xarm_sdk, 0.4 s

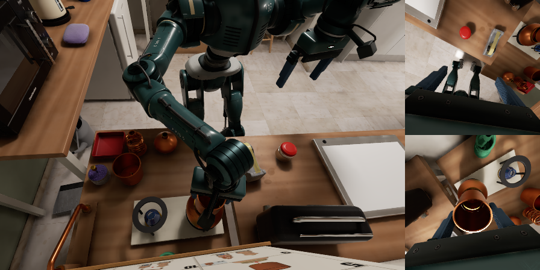R 590 -323 247, 0 0 -100, -50 -86 0, 75. L 416 -12 420, 0 0 -100, 0 -100 0, 110. Base. Camera 688 -442 732, -48 29 -83, 37 92 10
right.set_servo_cartesian([589.6, -323.0, 247.1, 179.9, 0.2, -30.2])
right.set_gripper_position(582)
left.set_servo_cartesian([416.3, -11.5, 420.3, 180.0, 0.0, 0.0])
left.set_gripper_position(850)
base.move(0.0, 0.0, 0.0)

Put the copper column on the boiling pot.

right.set_servo_cartesian([589.3, -322.5, 226.1, 179.9, 0.2, -30.2])
right.set_gripper_position(515)
left.set_servo_cartesian([416.2, -11.4, 420.3, 180.0, 0.0, 0.0])
base.move(-0.1, -0.1, 0.0)
